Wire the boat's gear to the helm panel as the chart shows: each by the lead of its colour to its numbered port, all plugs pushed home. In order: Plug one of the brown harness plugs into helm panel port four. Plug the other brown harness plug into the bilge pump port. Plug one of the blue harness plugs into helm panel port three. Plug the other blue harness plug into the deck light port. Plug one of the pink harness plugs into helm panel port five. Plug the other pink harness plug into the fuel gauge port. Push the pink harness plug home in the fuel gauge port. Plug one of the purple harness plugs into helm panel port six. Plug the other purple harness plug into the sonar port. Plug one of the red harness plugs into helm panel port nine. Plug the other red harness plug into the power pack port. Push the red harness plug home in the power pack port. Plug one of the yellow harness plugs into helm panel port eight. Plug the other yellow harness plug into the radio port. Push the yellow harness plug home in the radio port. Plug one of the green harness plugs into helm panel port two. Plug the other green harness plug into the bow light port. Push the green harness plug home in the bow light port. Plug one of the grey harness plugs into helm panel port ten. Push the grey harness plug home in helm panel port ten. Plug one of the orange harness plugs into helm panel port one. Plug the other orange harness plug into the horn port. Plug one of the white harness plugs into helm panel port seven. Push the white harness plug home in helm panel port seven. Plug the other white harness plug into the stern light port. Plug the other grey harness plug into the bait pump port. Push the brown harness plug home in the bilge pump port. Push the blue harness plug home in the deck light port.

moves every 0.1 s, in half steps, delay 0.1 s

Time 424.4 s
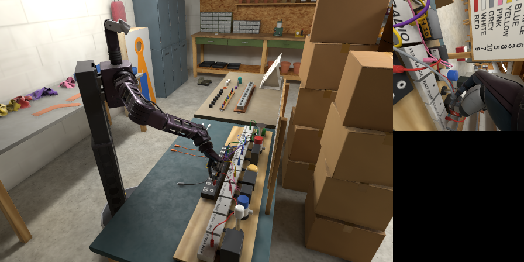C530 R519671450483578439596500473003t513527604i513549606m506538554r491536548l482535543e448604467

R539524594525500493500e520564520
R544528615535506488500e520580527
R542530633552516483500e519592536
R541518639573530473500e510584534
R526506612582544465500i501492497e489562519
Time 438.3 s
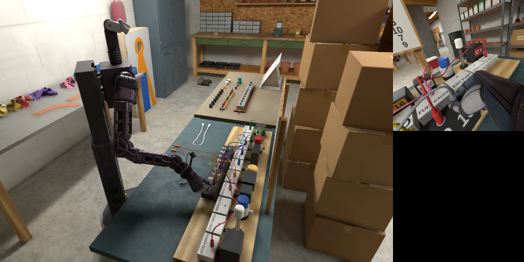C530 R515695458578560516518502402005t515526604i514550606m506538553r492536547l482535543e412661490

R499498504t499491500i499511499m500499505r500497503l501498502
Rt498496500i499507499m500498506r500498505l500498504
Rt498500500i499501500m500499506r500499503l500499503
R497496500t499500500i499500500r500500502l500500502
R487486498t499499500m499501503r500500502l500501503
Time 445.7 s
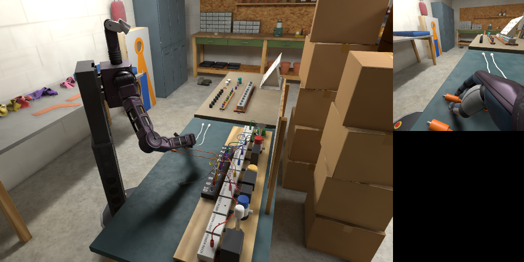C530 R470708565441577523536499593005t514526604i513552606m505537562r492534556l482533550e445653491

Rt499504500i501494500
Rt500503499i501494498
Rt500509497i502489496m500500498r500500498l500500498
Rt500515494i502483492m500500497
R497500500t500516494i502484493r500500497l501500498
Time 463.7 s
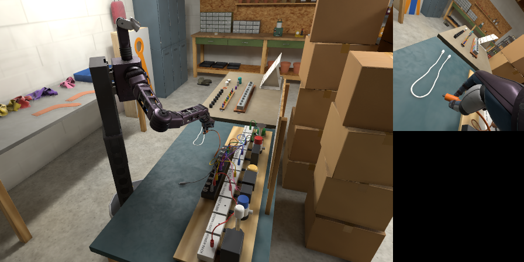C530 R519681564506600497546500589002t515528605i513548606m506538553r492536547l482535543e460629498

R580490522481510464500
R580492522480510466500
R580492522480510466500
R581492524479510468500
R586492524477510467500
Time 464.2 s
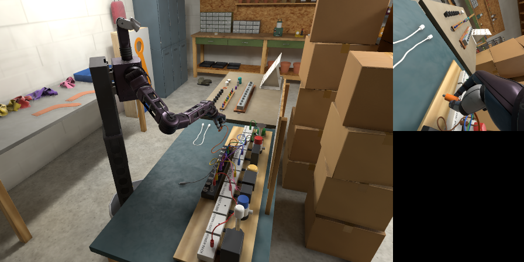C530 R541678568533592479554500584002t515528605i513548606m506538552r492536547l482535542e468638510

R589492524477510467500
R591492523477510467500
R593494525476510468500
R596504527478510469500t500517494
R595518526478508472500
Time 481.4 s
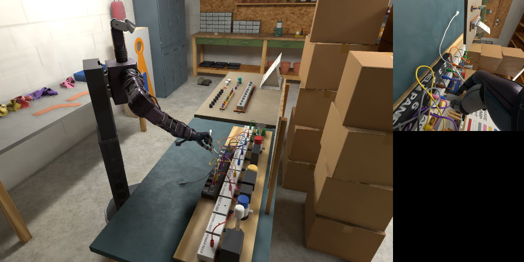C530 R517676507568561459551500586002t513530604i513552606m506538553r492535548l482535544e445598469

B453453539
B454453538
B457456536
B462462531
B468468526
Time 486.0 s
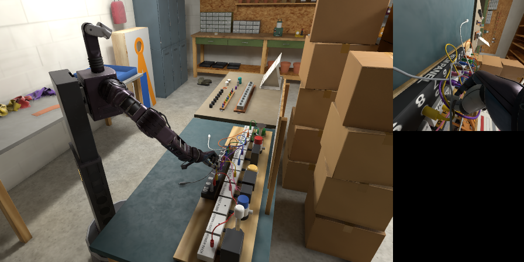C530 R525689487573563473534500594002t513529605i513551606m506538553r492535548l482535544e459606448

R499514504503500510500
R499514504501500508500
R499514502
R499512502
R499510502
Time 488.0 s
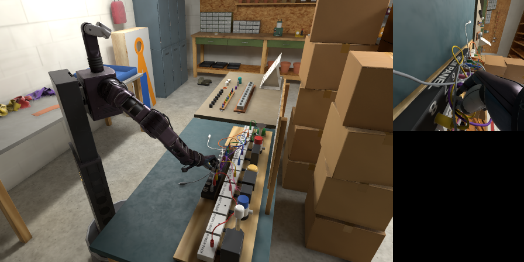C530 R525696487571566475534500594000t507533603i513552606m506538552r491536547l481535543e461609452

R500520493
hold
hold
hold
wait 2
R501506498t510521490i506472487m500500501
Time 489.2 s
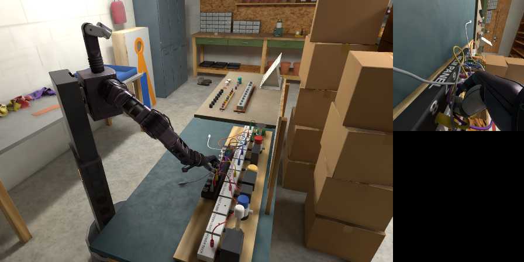C530 R526696487569567474534501594011t511523604i513558605m506537561r492534552l481533548e461609451

Rt503491500i500502500m500500502l501499502
Rr500500502
Rt502495500i500499500
Rt502497501r500500502
hold
R493494503t501499501
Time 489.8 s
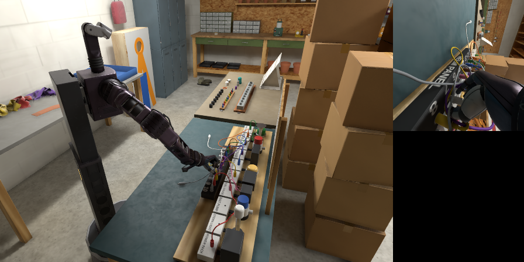C530 R525696487570567474534501594019t513516604i513560605m506536563r492534555l482532550e461609451

R489490505
R487486505t501500500
R488486504
Rt500501500
hold
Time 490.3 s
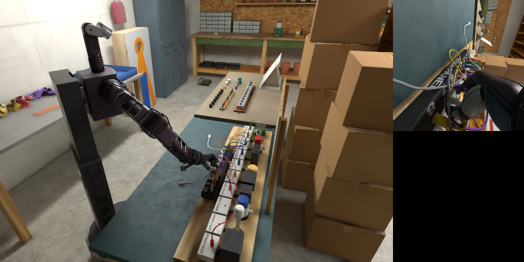C530 R523693487569567474534501594017t514518605i513559605m506536563r492534555l482532550e460607449

Rt499500500
R498500503
R499498502t499500500
R507500500t499500500
R516500499501500498500t499500500
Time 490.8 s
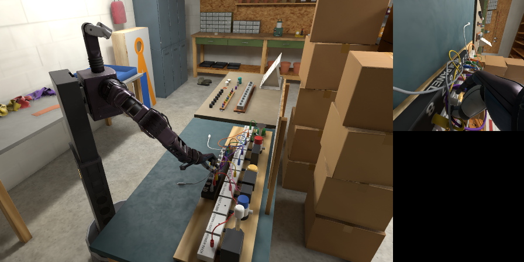C530 R524693487570567474534501594015t513520604i513559605m506536563r492534555l482532550e460607450

R518502498t498499500
R513500499
R507500500
hold
hold
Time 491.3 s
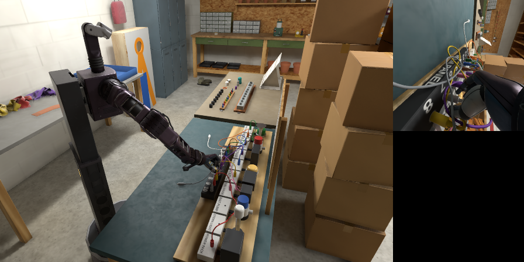C530 R527694487570567475534500594015t512520604i513559605m506536563r492534555l482532550e461608451

Rt500504500i500495500
hold
Rt500504500i500495500
R499498502t500504500i500495500
Rt500504500i500495500
Rt500504500i501495500
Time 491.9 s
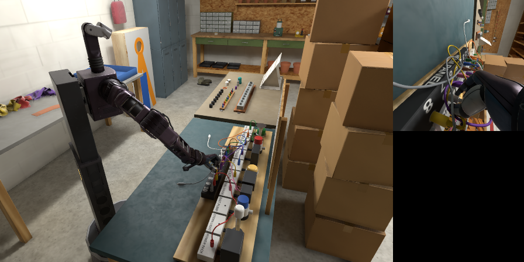C530 R527694487570567474534500594007t513525604i513553605m506536563r492534555l482532550e461608451

Rt500504500i501495500
Rt500501500i500498500
Rt500508498i501492497m500500499r500500499l500501500
Rt501514496i502486495m500500497r500500497l500501498
Rt501516495i503484494l501500498
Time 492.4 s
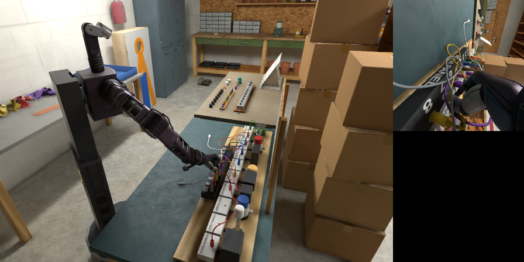C530 R527694487570567474534500594003t513527605i513549605m506537562r492534555l482533549e461608451

Ri503484494m500500497l501500498
Rt501516495m500500497r500500498l501500498
Rt501516494r500500498l500500498
Ri502484493m500500497r500500498l500500498
hold
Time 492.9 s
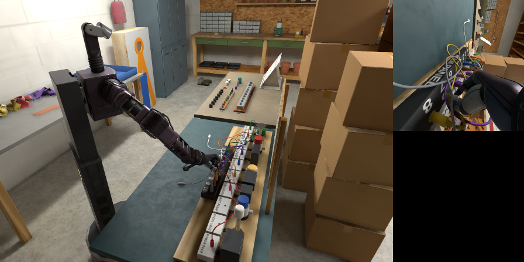C530 R527694487570567475534500594001t513529604i514549606m506537558r492534551l483533546e461608451

Rm500500497r500500498l500500498
Rt502519493i503481492l500501498
R497502500t503524490i505476489m500500498r500501498
R495506497t503525489i504475488m500501498
R495512497t503526488i504474486l500501499
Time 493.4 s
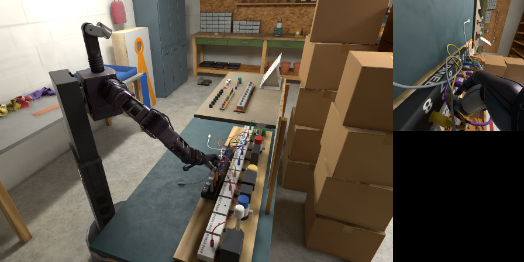C530 R527694487570567475534500594001t512529604i514548606m506537554r492534548l482534544e461608451

R495514497r499501499
R496518495i505473486
R497520493
R498518496
R496514495
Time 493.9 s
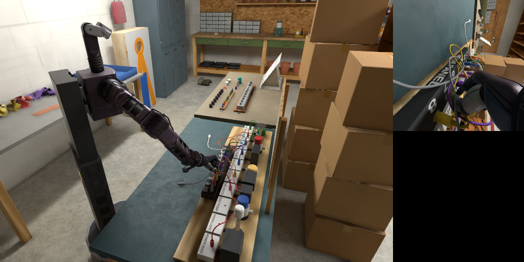C530 R527696486571566475534499594000t511531604i513549606m506538553r491535547l482535543e461609452

R495514497
hold
hold
R496504502r500501500
R494498505t504516494i504480491m500500502r500500501l500500501
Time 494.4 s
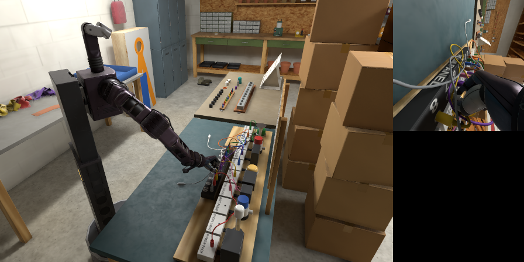C530 R526696486571566475534499594000t511531603i513550606m506538553r491535547l482535543e461609451

R495498507t503501499i501496497m500500504r500499503l501499505
Rt502490501i500508500m500498507r500498506l500499504
R495500504t502489501i500510500m499499507r500499504l500499505
Rt501489501i499510500
Rt501491500i500504500r500500502l501499502
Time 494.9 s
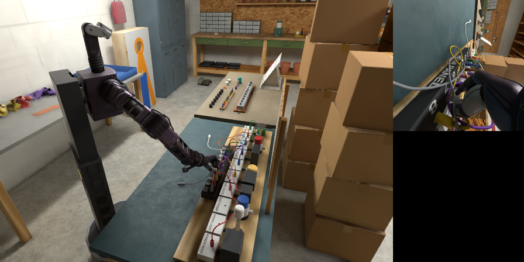C530 R526695487570567474534500594013t513521605i513559605m505536561r491534553l482533549e461609451

Rm500500501l500500501
Ri500499500r500500502l500500501
Rr500500502
Rt500497500
Rt500498500
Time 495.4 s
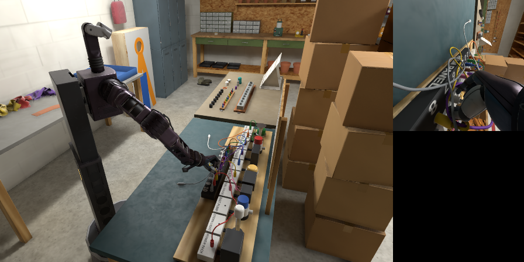C530 R526695487570567474534500594018t513518604i513560605m505536562r492534555l482533550e461609451

R496496502t500497500i500501500
R485484507
R473468510
R460454515t499498501
R458448521
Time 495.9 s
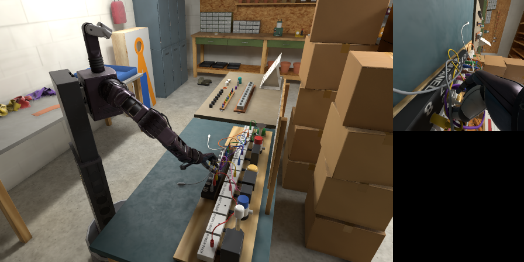C530 R521690488570567474534500594020t513516604i513561605m505536562r492534556l482533550e458605448

R472444536502504504500t499500501
R491446555504508508500t500502500
R501462572508516516500t500503500
R505482580510522524500
R505496580512526528500
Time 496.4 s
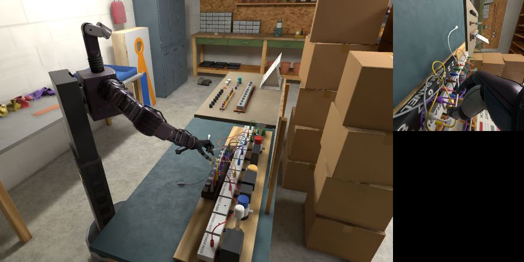C530 R518680502560575471544500590019t513517605i513561605m505536562r492534556l482533550e458603448

R501502574515528528500
R501502567516528526500
R502502563519528526500e539512542
R503502561520526524500e537508544
R503502561519526521500
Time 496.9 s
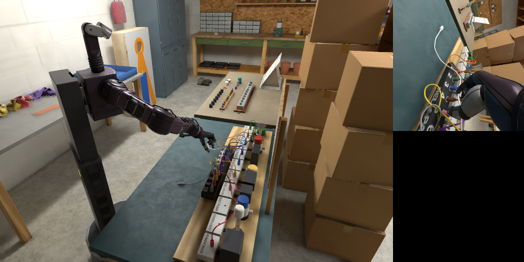C530 R518681519533590473564500577018t513518605i513561605m505536562r492534556l482533550e468608458

R501504557519526521500
R502502556521528522500
R501502554522528521500
R502502556523526519500
R502504553524526517500
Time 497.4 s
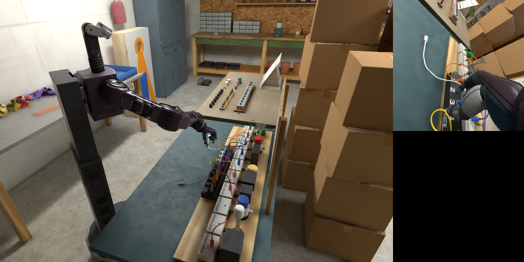C530 R518682535509599487582501558018t513518605i513561605m505536562r492534556l482533550e475611468

R500504552526526516500
R500504552527528514500
R500502552528528513500
R500504552528528513500
R500504552527526510500
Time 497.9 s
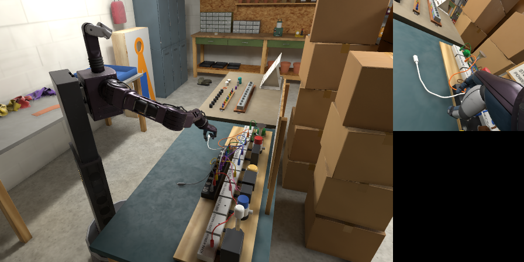C530 R519684548496600508592500538018t513518605i513561605m505536562r492534556l482533550e478615475

R499504553529526508500
R498504555529526508500
R498506555529526508500
R498506555528528505500
R497508557530528502500e500534532
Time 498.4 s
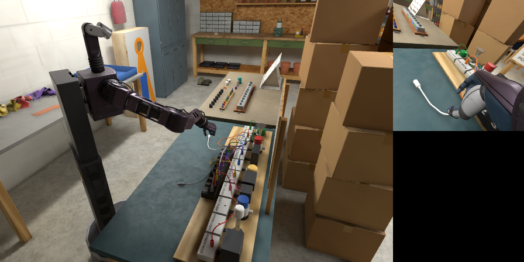C530 R519685562494594534599501515018t513518605i513561605m505536562r492534556l482533550e479622482

R497514559530528502500e497538535
R496522561532526500500e494546540
R496528561530526499500
R497534557527524497500
R496540551524522497500
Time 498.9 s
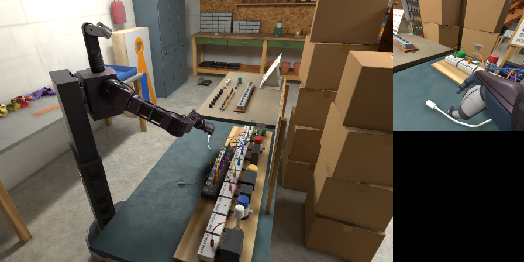C530 R519691578504582557600500492018t513518605i513561605m505536562r492534556l482533550e477634493

R494544543517516497500
R497540532508508499500
R497524518
R498508506501502498500
hold
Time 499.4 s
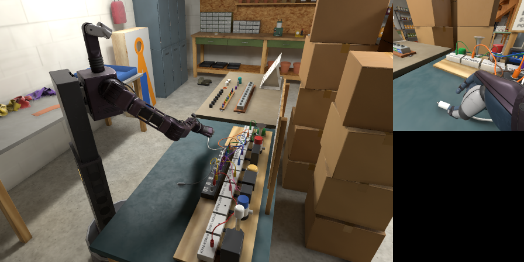C530 R519698585510577563599500485018t513518605i513561605m505536562r492534556l482533550e473642500

hold
R497498500
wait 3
R498518513t500501500i500499500
R500536524
R501542530500502500500
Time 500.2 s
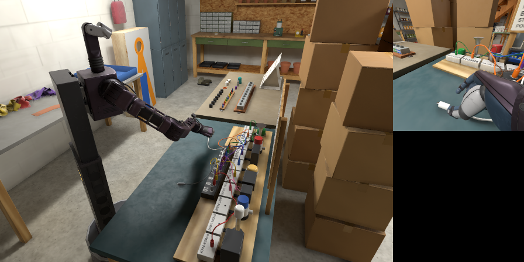C530 R519701587510577563599500484017t513518605i513560605m505536562r492534556l482533550e472645504

R500536524t500506500i500495500
R500530517
R499522509t500506500i500495500e495506521
R499510504t500506500i500495500
Rt499505500i500495500
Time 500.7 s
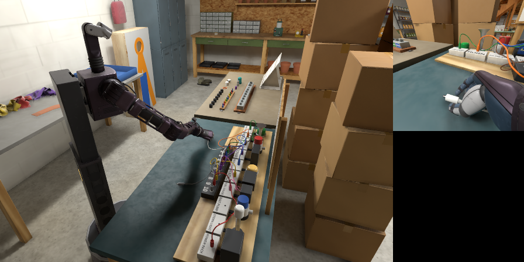C530 R519708591511577563599500484009t514524605i513555606m505536562r492534556l482533550e470647510

Rt499506499i500494500
Rt498507499i500494500
Rt498504499i500496499
Rt500508497i501493497r500500499
Rt500514495i502487495m500500498r500500497l501500498
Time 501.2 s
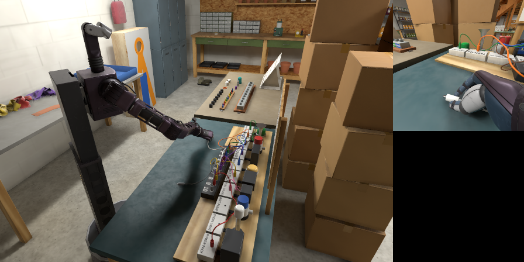C530 R520708591511576564599500483003t514528605i513551606m505536562r492534556l482533550e470647510

Rt501518493i503483493m500500497
R497500500
R497484498m500500497r500500498l501500498
R497464493r500500498
R500436480494500501500t500511496i502489496m500500497r500500498l500500498
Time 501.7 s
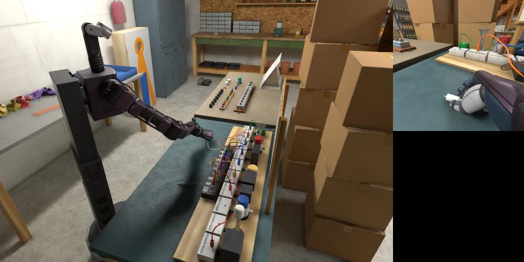C530 R520707591511577563599500483001t514529604i513550605m505537558r492534552l483533547e471646508

R498422464489498502500t500507498i501493498r500500498l500500498
R499418446483496503500t500508498i501492498m500500497r500500498e535438437
R501424427480494503500t501511497i502490497r500500498l500500498e531432429
R501442410476494503500t501512496i502488496m500500498r500501498e518436422
R500458397475494504500t501514495i502487495m500501498l500501499e508442420
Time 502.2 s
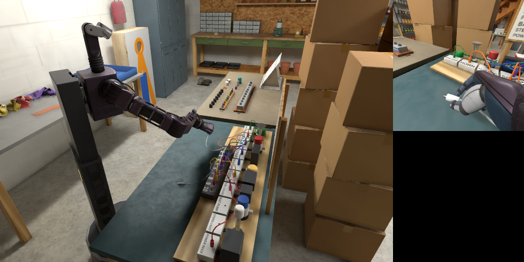C530 R520689578508584554599500486002t514529605i513550606m505537555r492533549l482533545e478632492

R499476394473494503500t501515495i502485494l500501499e498452423
R499484391473494503500t501517494i503483493r500501499e493452424
R500488390470494504500l500501499
R501488392470492504500
R501490392469492502500i503484494r500501499
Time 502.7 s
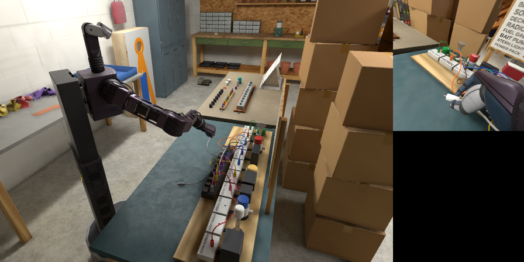C530 R520684550503594533600500491002t514529605i513550605m505538553r492535548l482535543e476620474

R501490392469494502500t501514495i502486495
R501490392469494502500t501513496i502488496
R501490392469494502500t500507498i501493498
R501490392467492501500
R501490392467492501500r499500501
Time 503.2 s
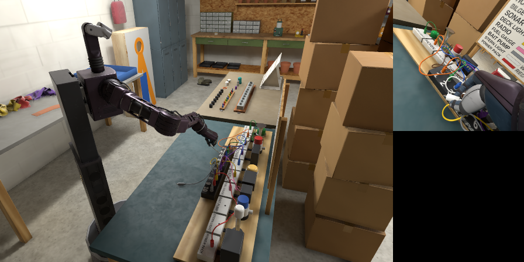C530 R520682521500600507600500497003t514529605i513550606m505538553r492536547l482535543e469611460

R499490394467494501500i501492497m500500501l500500501
R499490394466494500500
R499490394467494498500t501509497i502491497
R501492392467492498500t501508498i501492498
R499492394467494498500t501510497i501491497
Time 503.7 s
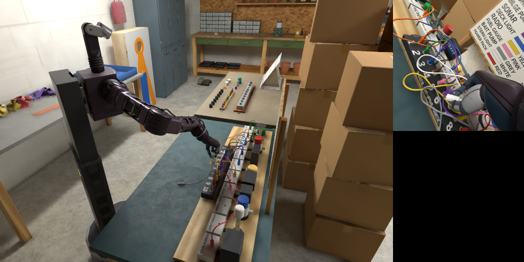C530 R520679492501598478600500503003t514529605i513550605m505538554r491536548l481535544e461604450

R499492394467494498500t500512496i501489496m500500499r500500499l501500499
R499492394470494498500t500514495i502487495
R499492394470494498500t500512496i502489496r500501499
R499492394470494498500t501513496i502487496
R499492394471494496500t502515495i503485495
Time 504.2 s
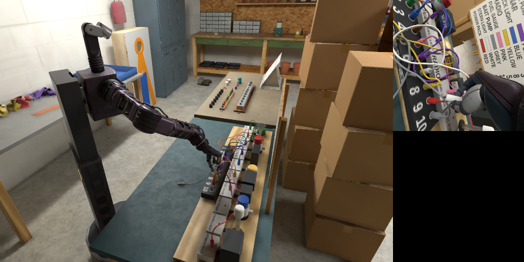C530 R520677464504588452600500509002t512529604i513550605m505538553r491536547l482535543e454598444

R501492392471494496500t502516494i503484494e476486483
R501492392472494495500t502517494i503483493e477492484
R499492394473494496500
R499494394475494497500
R498506396478496497500
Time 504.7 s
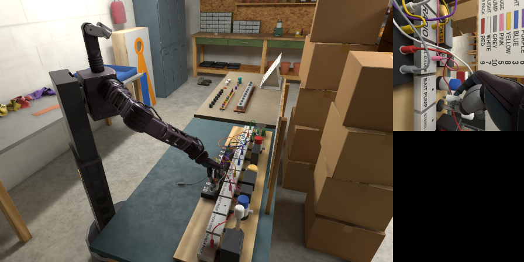C530 R521675435510573433599500515002t512529605i515550606m505538553r491536547l482535543e448595441

R499520401479496495500
R500538421482496497500
R499552446487498498500
R499554470
R500544486
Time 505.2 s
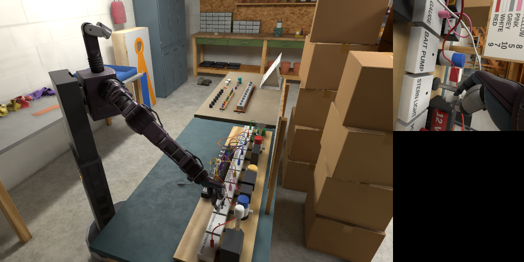C530 R521684413513562423598501517002t512529604i515550606m505538553r491536547l482535543e453601444

R499526494498500499500
R498512499t502513496i500488496
Rt501508498i499492498
hold
Rt502509497i501491497r500500501l500500501
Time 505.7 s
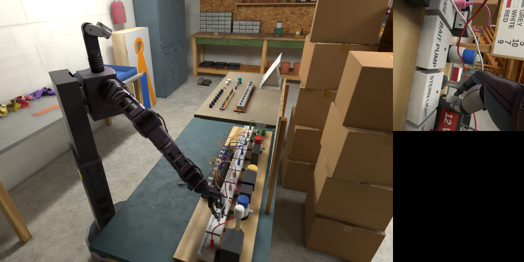C530 R521689412514561422598500517002t511529605i513551606m505538553r491536547l482535543e455604446

Rm500500501
hold
hold
hold
hold
